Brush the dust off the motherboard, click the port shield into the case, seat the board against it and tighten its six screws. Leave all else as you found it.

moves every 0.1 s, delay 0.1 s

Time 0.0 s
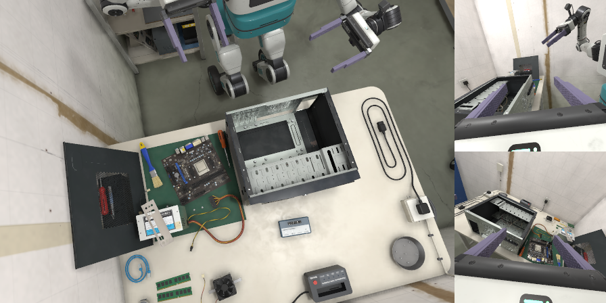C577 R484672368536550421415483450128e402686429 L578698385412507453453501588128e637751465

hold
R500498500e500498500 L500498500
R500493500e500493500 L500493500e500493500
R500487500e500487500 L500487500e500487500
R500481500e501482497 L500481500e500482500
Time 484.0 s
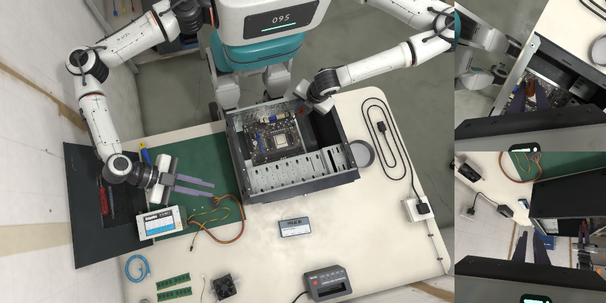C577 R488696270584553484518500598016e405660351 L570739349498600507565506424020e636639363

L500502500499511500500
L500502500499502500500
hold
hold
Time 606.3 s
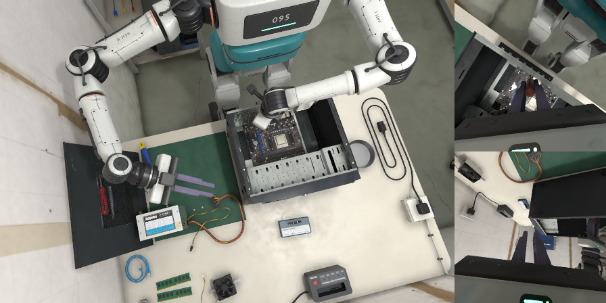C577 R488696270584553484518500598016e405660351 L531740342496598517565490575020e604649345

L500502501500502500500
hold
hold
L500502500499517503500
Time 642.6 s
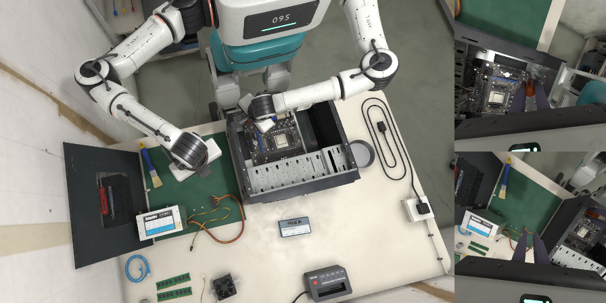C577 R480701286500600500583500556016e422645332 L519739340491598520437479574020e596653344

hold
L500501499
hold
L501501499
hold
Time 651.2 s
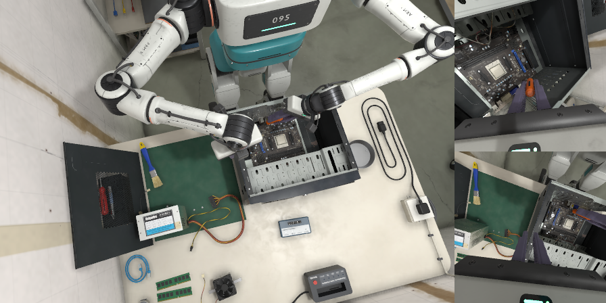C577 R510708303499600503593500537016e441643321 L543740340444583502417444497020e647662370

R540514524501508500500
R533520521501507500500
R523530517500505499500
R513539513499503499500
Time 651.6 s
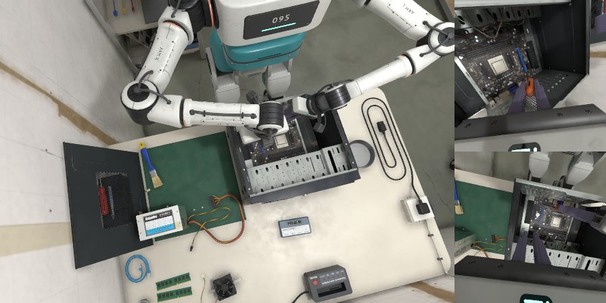C577 R527715313498600504596501526016e454646316 L544740341443582502418443495020e647662371

R505546510498501499500e503518497
R502550508498500498500e502520498
R501549507498500498500
R500548507498500499500
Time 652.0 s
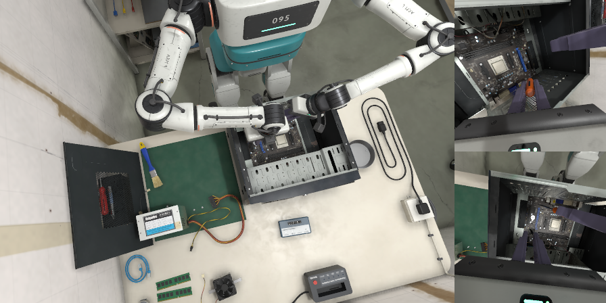C577 R529736318499600502597500525016e456655315 L544739341443582501418443495020e647662371

R499544506
R499540504
R499538504
R499536504e505517501
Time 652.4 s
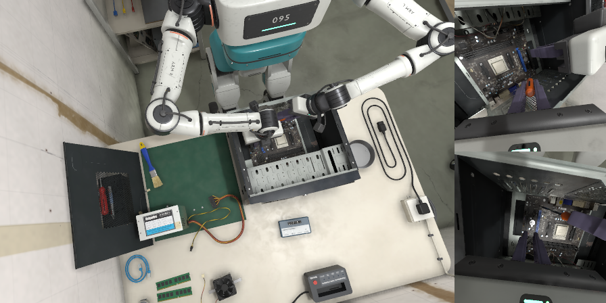C577 R529755320500600500597500525016e458666315 L544740341443582502418443495020e647662371

R499524502
R500511501
R500504500
hold
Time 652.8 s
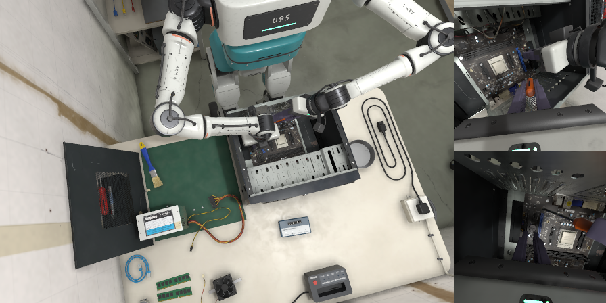C577 R528764321500600500597500525016e459669315 L544740341443582502418443495020e647662371

hold
hold
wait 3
R501478497
R502457493
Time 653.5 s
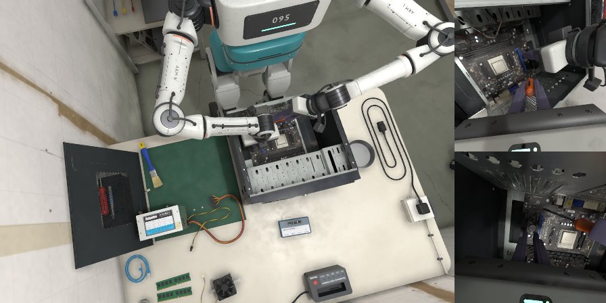C577 R529761321500600500597500525016e458667315 L544740341443582502418443495020e647662371

R502449491
R501451491e497471499
R501451490502500501500
R501451488
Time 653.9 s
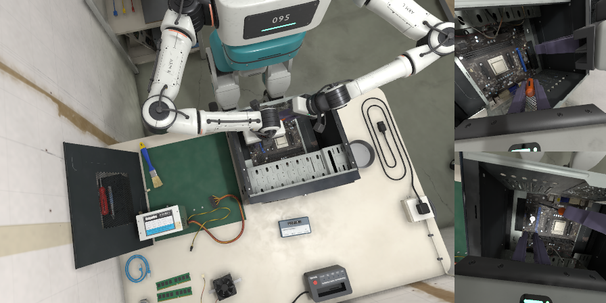C577 R529739317500600501597500525016e456655315 L544740341443582502418443495020e647662371

R500452486502500501500
R499453485503500501500
R495458485502498501500
R489464483501497500500
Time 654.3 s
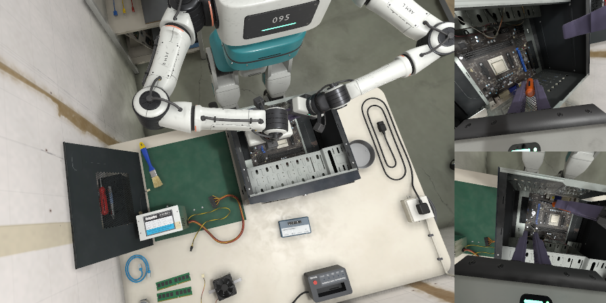C577 R529718310499600504597500526016e455646316 L544740341443582502418443495020e647662371

R477476479500494500500e480489507
R465487475500492500500e473494509
R459492474499490500500
R457493473498490500500 L498500500500500499500
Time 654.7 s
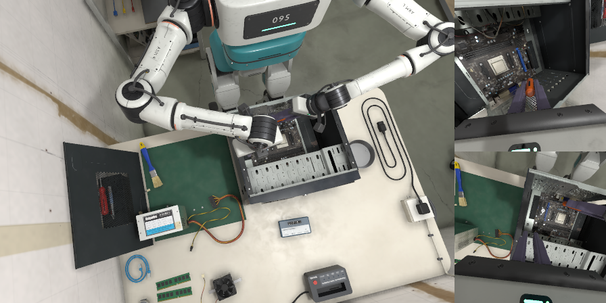C577 R515710300499600504593499537016e444644319 L544740341443582501418443495020e647662371

R457494474498490500500 L489499499502501493500
R457494474498490500500 L479497498504502487500
R457494473498489500500 L474496497504502484500
R460494475499490500500e481499512 L474496498504502484500
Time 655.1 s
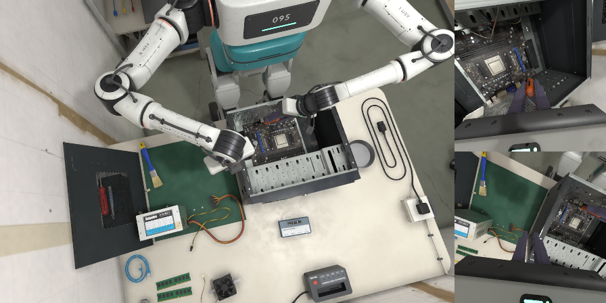C577 R496707288500600501586500551016e431646325 L536739340457590507410457495020e634657358

R473496483499494500500 L475495498504502484500
R488498492499497500500 L475495497504502484500
R496500498 L475495497504502485500
L475495498504502485500
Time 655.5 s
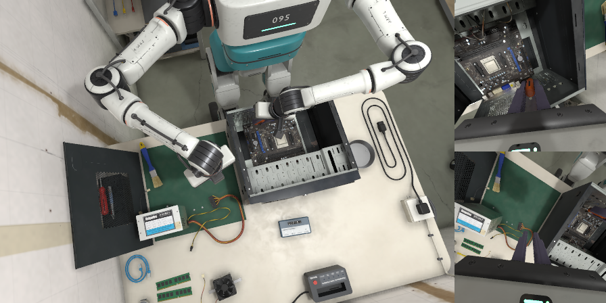C577 R489706283501600500583499556016e428645327 L525737339480597515402481496020e609651346

L479498499503501488500
L484502500502501492500
L490506500501501496500
L495507501500500498500
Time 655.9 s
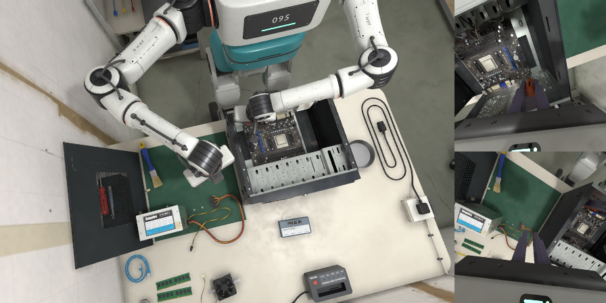C577 R488706283500600500583500556016e428645327 L518737339494598519400495497020e592651344

L498507500
L499506500
L500504500
L500502500
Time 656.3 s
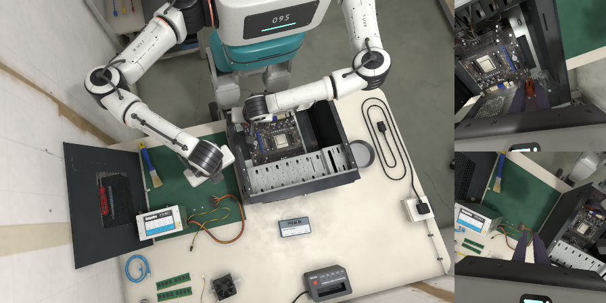C577 R489706283500600500583500556016e428645327 L517740339495598518400495497020e590652343

hold
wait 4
L501500500
hold
L501500500
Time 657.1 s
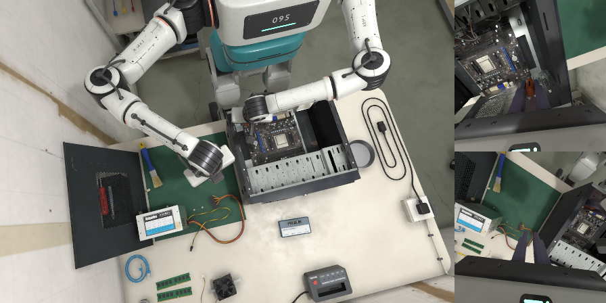C577 R489706283500600500583500556016e428645327 L517740339495598518400495497020e591652343

L501499500
L501499500
L501500500
L501500500
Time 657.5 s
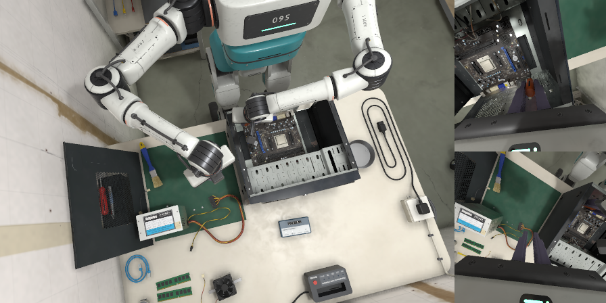C577 R489706283500600500583500556016e428645327 L518740339495598518400495497020e591652343

L501500500
hold
L501500500
hold
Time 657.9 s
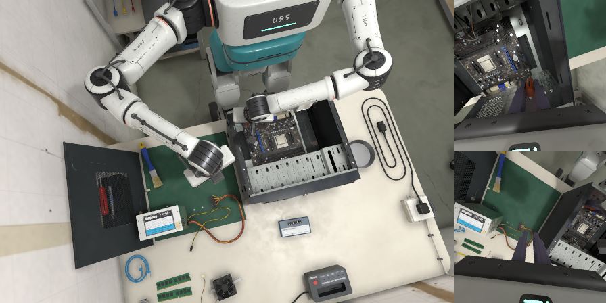C577 R489706283500600500583500556016e428645327 L518740339495598518400495497020e591652343

L501500500
hold
L501500500
hold
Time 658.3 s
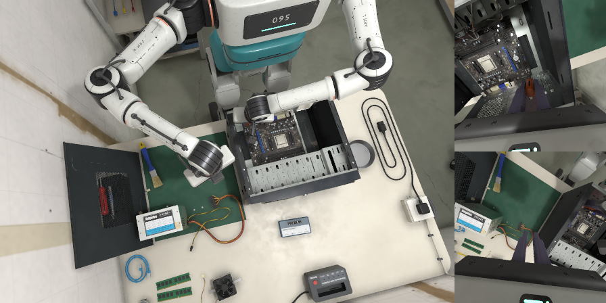C577 R489706283500600500583500556016e428645327 L518740339495598518400495497020e592652343

hold
hold
hold
hold
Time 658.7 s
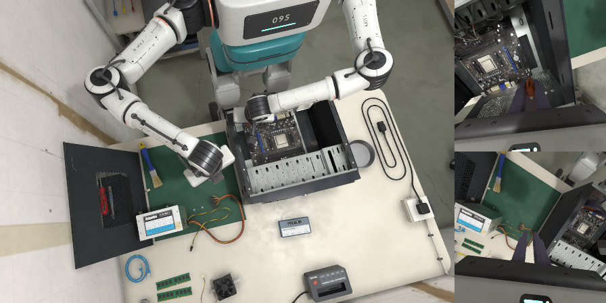C577 R489706283500600500583500556016e428645327 L519740339495598518400495497020e592652343

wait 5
L501499500
hold
L501500500
L501500500
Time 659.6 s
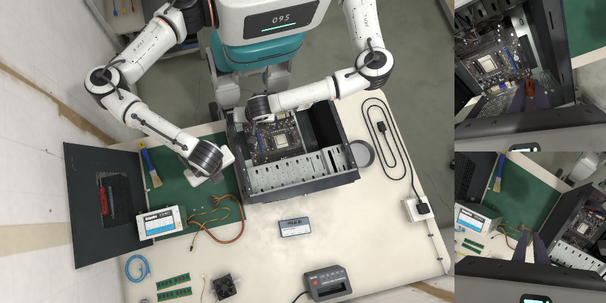C577 R489706283500600500583500556016e428645327 L519740339495598518400495497020e592652343

L501500500
L501500500
hold
hold
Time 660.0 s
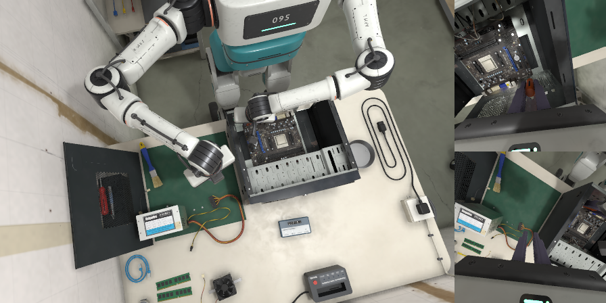C577 R489706283500600500583500556016e428645327 L519740339495598518400495497020e593652343

hold
L499499500
L497499500
L496496500
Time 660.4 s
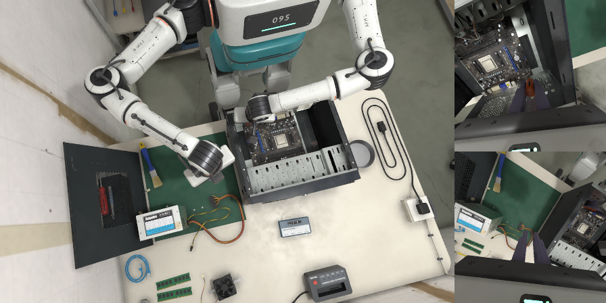C577 R489706283500600500583500556016e428645327 L519740339495598518400495497020e592652343

L496494500
L497495500500500499500
L499498500
hold
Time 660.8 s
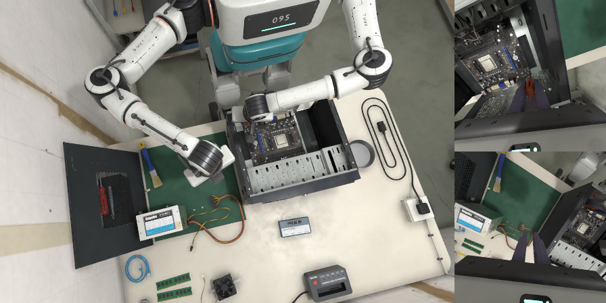C577 R489706283500600500583500556016e428645327 L517738339496598518400496497020e590651343

hold
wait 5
L502498499499518504500
L503496499498535507500
L504497499498541508500
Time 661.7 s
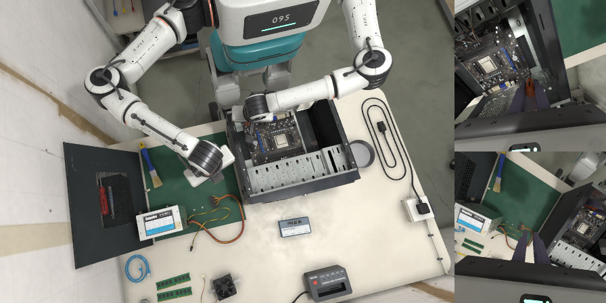C577 R489706283500600500583500556016e428645327 L518738339495598518402492515020e592652343

L505499500497541508500
L506500500497541508500
L506500500497542508500
L505500499497542508500
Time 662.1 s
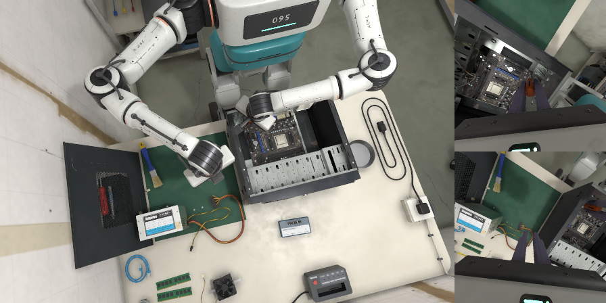C577 R489706283500600500583500556016e428645327 L520737338494598517431484571020e596654344

L505500500497541508500
L505500500497541507500
L505500500496542507500
L505500500496542507500
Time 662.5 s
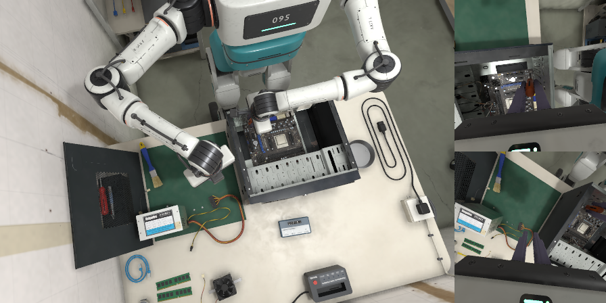C577 R489706283500600500583500556016e428645327 L523737338493599516489483598020e599657344

L505500499497538507500
L503500500498524504500
L502500500
hold
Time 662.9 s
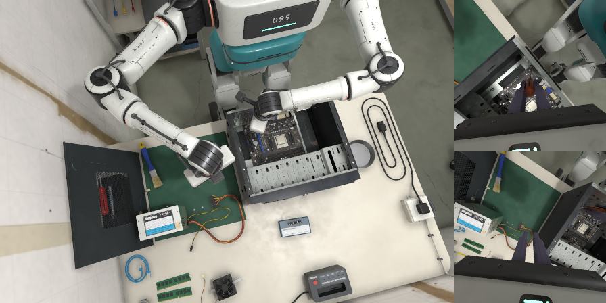C577 R489706283500600500583500556016e428645327 L524737338493599515534489593020e602658344

hold
hold
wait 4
L498499500502483497500
L496500501504465494500e493495498
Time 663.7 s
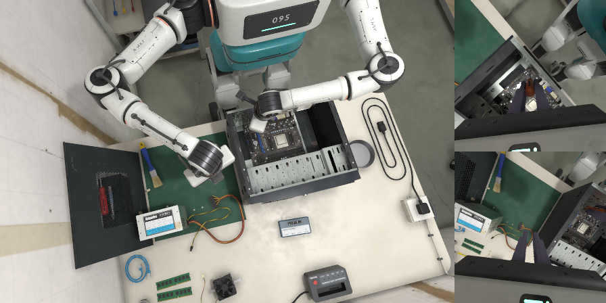C577 R489706283500600500583500556016e428645327 L524737338493599515530488595020e601658344

L495500501504459493500e492493499
L495500501503459493500
L495500501503459492500
L495500501504459492500
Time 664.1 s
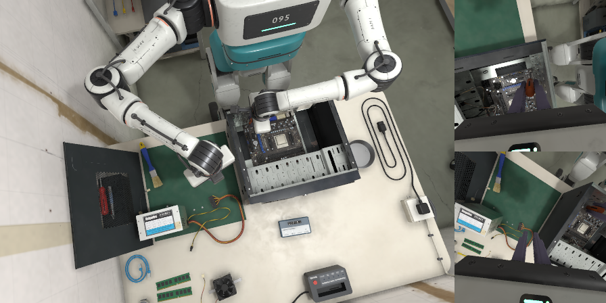C577 R489706283500600500583500556016e428645327 L522737339494598516468483593020e597655344

L495500501503459492500
L496500501503459492500
L497501501503459492500
L498501500502459492500
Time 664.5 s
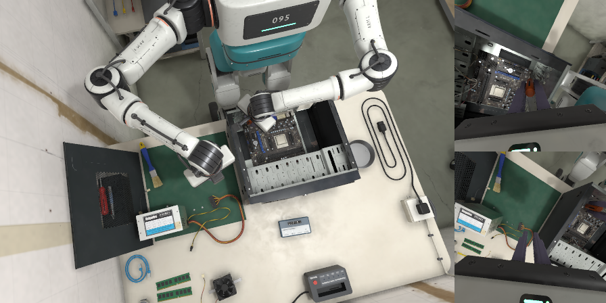C577 R489706283500600500583500556016e428645327 L520737339495598518418486556020e594653344

L499502500502459492500
L500502501502462493500
L500501501501477496500
L500500500500492499500
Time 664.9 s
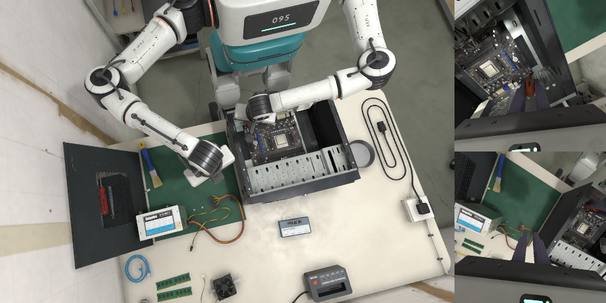C577 R489706283500600500583500556016e428645327 L520738339495598519400495501020e593651344

hold
hold
hold
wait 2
L500501500
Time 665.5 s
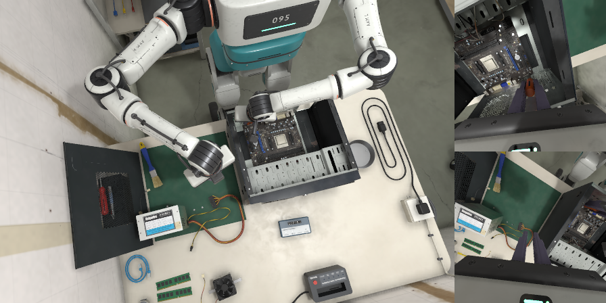C577 R489706283500600500583500556016e428645327 L520738339495598518400495499020e594651344

hold
L500501500
hold
L500501500
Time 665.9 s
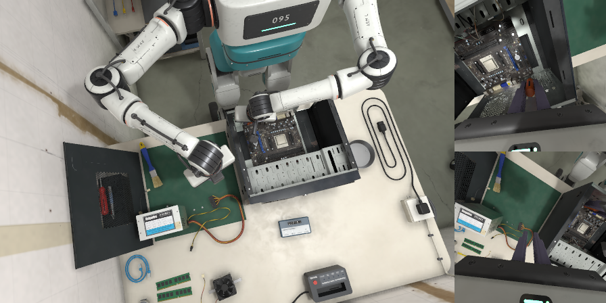C577 R489706283500600500583500556016e428645327 L520739339495598518400495499020e593651344

L499501500
hold
hold
L500500500
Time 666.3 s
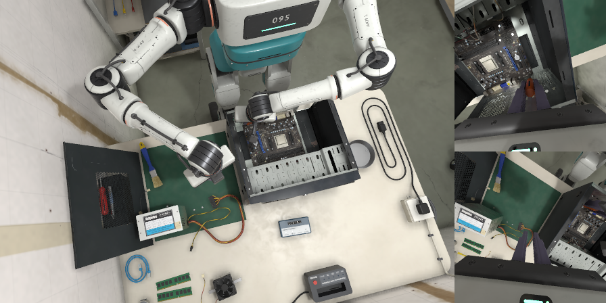C577 R489706283500600500583500556016e428645327 L520739339495598518400495499020e593652344

L500501499
hold
L499500500
L499500500
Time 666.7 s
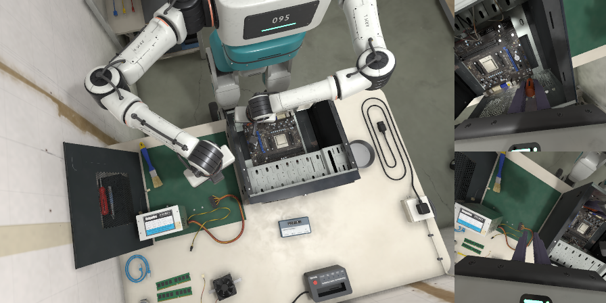C577 R489706283500600500583500556016e428645327 L520739339495598518400495499020e593652344

hold
L500501500
L499501500
hold
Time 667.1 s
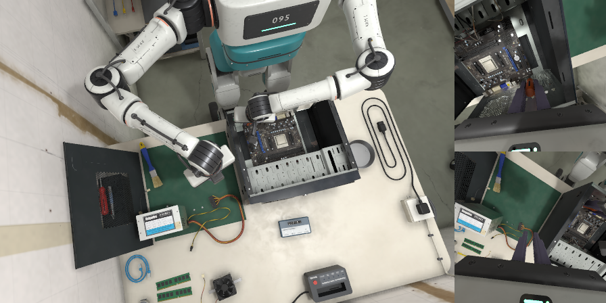C577 R489706283500600500583500556016e428645327 L519740339495598518400495499020e593652343

L499500500
hold
L499499499
L499499499
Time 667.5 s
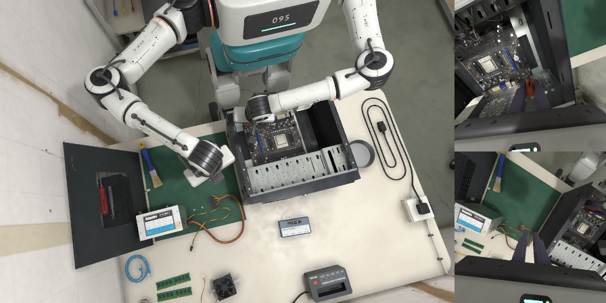C577 R489706283500600500583500556016e428645327 L519740339495598518400495499020e592652343

L498499500
L497497500
L497495500
hold
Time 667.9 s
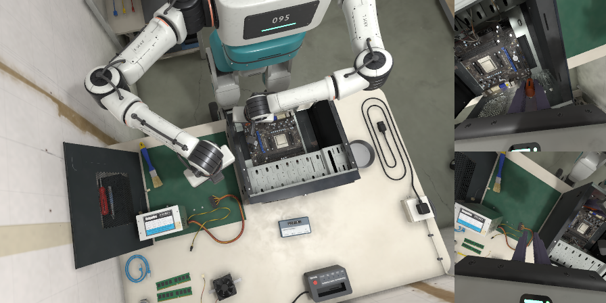C577 R489706283500600500583500556016e428645327 L518738339495598518400495499020e591652343

L499498500
hold
hold
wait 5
L505498499499498503500
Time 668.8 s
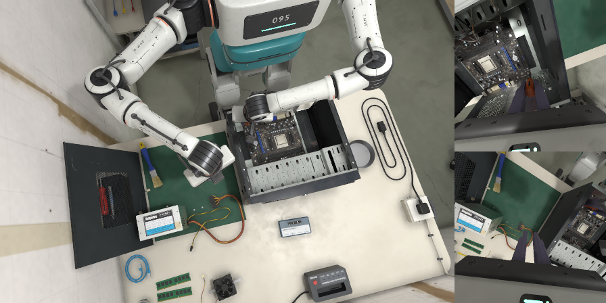C577 R489706283500600500583500556016e428645327 L518738339495598518400495499020e591651343

L512497500498496507500
L519499501498495512500
L523502502498495514500
L525503502498495515500
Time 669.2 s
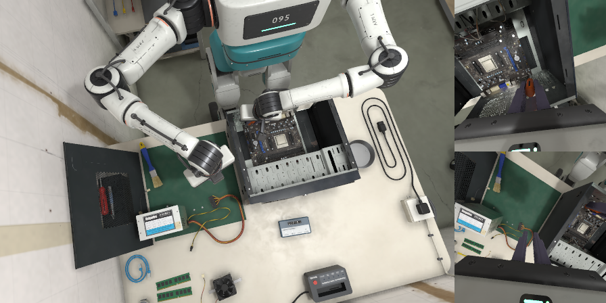C577 R489706283500600500583500556016e428645327 L525738339478597514402479492020e610652346

R503500502 L526503503497494515500
R517502512501504501500 L526503503497494515500e554510527
R532504524501508501500 L525502503498495514500
R539505529501510501500 L526502502498495515500
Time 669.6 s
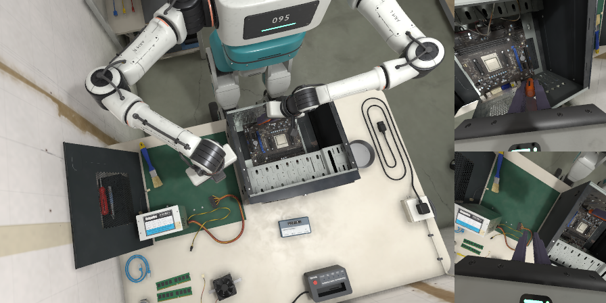C577 R496707289499600501586500551016e431645325 L536739340456590506411457486020e634657358

R539505530502510500500 L525503502498495514500
R539505530502510500500e523495489 L517502502499496509500
R539505530501510500500 L507501501499498504500
R539505530501509500500 L502500500
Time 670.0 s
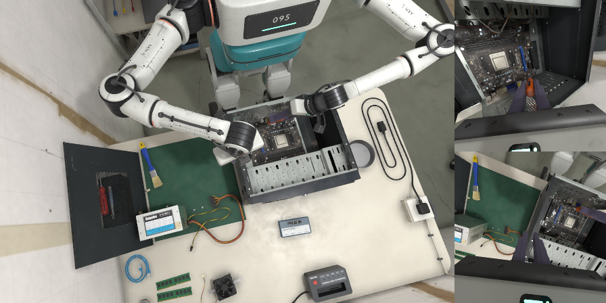C577 R511709300499600502592500539016e442643320 L544740341443582501419444482020e647662371

R537507529502509500500
R531513525502508500500
R524521521501506500500
R515533516499504499500
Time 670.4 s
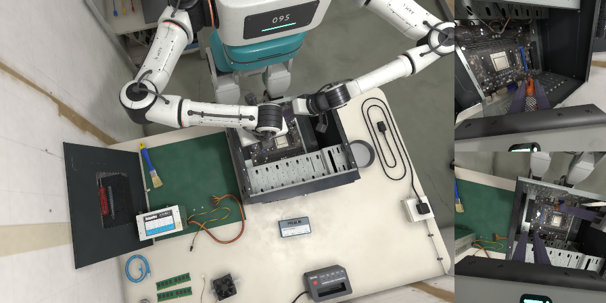C577 R526714312498600504596501527016e453645316 L544740341443582501419444482020e647662371

R507542512e505515497
R503546509498500499500
R501547507498500499500
R500546507498500499500
